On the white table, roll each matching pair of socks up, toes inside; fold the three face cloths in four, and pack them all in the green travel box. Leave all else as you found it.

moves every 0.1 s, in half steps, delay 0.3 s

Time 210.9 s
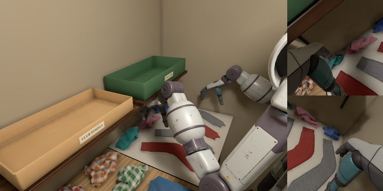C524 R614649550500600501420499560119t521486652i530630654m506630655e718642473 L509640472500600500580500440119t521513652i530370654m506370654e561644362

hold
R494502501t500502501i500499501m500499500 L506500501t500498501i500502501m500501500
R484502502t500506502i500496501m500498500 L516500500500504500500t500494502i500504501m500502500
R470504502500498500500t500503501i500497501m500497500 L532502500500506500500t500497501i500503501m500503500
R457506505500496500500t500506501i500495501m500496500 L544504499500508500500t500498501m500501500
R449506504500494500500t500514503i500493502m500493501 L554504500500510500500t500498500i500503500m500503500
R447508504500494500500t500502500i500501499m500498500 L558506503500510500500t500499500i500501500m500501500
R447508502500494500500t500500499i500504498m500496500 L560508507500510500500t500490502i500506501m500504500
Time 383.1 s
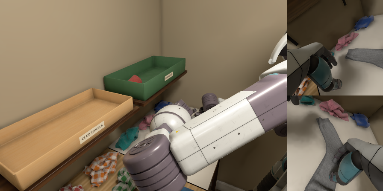C524 R571674479511597479453524585034t522531653i530585655m506585655e687651470 L519655462494599509561511421049t521477653i530407654m506407654e503580328

R502504500
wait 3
R500484502504498502500t500499500i500501500m500501500
R501468506506498503500
R501456508507498505500t500498500i500502500m500502500
R501458510507498505500t500499500i500501500m500501500
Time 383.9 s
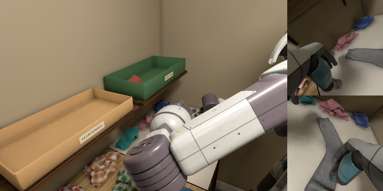C524 R571674480511597480453523585035t522531653i530585655m506586655e687650470 L519655462494599509561511421049t521477653i530407654m506407654e503580328

R501458508509496505500t500498500i500502500m500502500e497494522
R501462510510496503500
R499474506506498503500
hold
hold
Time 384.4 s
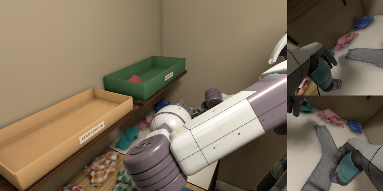C524 R571663482507599488450514585039t521529653i530588655m506588655e687649474 L519655462493599509561511421049t521477653i530407654m506407654e503580328

hold
hold
R500500504500498500500
R500498514498496500500e504500498
R500498530498492500500e507500493
R501496544498488502500e509502489
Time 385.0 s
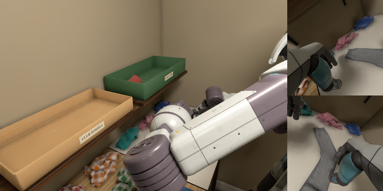C524 R571662483507599488449514585040t521528653i530588655m506588655e686649475 L519655462494599509561511421049t521477653i530407654m506407654e503580328

R505494561498484504500e514502488
R509490576499480506500e518502486
R513486590501478508500e520502484
R522486599505478509500e522500482
R530488604507478509500e525500479
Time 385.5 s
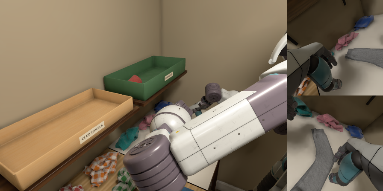C524 R572660495507599487440515578040t521528653i530588655m506588655e689650472 L519655462494599509561511421049t521477653i530407654m506407654e503580328

R538484605511480511500e527500479
R542484602513482512500e525500479
R547486592513486510500e524502481
R544482584515488510500e518498484
R540486569513492506500e518500486
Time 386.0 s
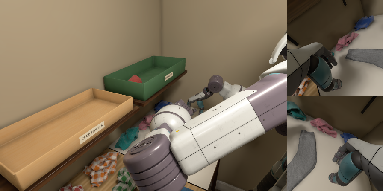C524 R579657520501600494425505566040t521528653i530588655m506588655e695650468 L519655462494599509561511421049t521477653i530407654m506407654e503580328

R532490550511494505500e512498487
R519494530e507500493
Re502500496
R500500502
hold
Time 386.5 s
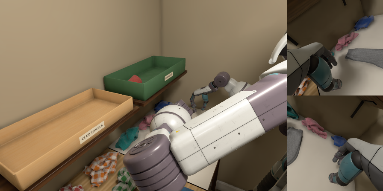C524 R588653536495600503421495560040t521528653i530588655m506588655e698650465 L519655462494599509561511421049t521477653i530407654m506407654e503580328

hold
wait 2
R500496500
R498490502502500500500
R498490502
R498496502
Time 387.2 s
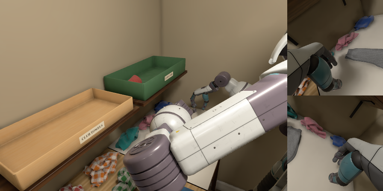C524 R588653536495600503421495561040t521528653i530588655m506588655e698650465 L519655462494599509561511421049t521477653i530407654m506407654e503580328

hold
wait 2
L517500496498504500500
L533502490498506500500t500501500i500499500m500499500
L556504483498510500500e502504496
L571508480498512500500t500502500i500498500m500498500e504506496
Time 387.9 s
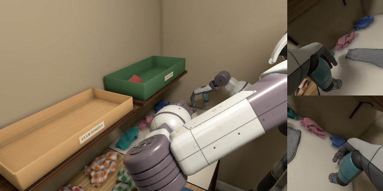C524 R588652537495600504421494561040t521528653i530588655m506588655e698650466 L520655462494599509560511421049t521477653i530407654m506407654e503580328

L581508481498512498500e506512501
R500498500 L581508483496510498500t500502500m500498500e507520505
L582512486496510498500i500499500e507526513
L582512490496508498500i500499500e508530519
L582514492496506498500m500499500e509534523
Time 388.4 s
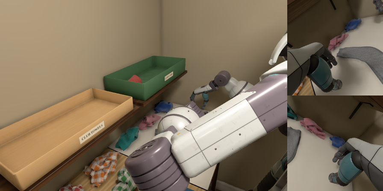C524 R588652537495600504421494561040t521528653i530588655m506588655e698650466 L537657457495600507553509416053t521478653i530405654m506405654e505582328

L581514496496504498500t500501500i500499500e513538530
L583520498496504498500e514542534
L580520501498504500500e516544538
L578524501498504500500
L578526503498502498500
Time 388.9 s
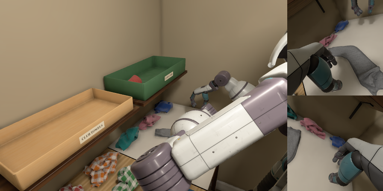C524 R588651537495600504421494561040t521528653i530588655m506588655e698650466 L558660456497600505549506413055t521480653i530404654m506404654e508591334

L578530507498502498500
L575532511e529552548
L561528509498502500500e523542543
L543520509
L524514505
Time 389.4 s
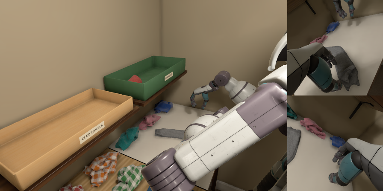C524 R588652537495600504421494561040t521528653i530588655m506588655e698650466 L577667457498600503547504412056t521480653i530404654m506404654e514604344

hold
hold
hold
hold
L498508502t500501500i500499500m500499500
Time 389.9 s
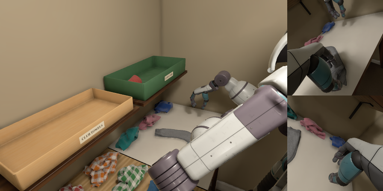C524 R588651537495600504421494561040t521528653i530588655m506588655e698650466 L583670458498600503546503411056t521480653i530404654m506404654e517609348

L496518504
L496524502
L498526502
L500524500
L500522500
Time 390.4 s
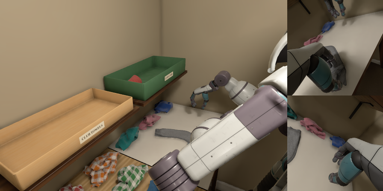C524 R588652537495600504421494561040t521528653i530588655m506588655e698650466 L583673458498600503546503411057t521481653i530403654m506403654e517610348

L500514500
hold
hold
L500500500
hold
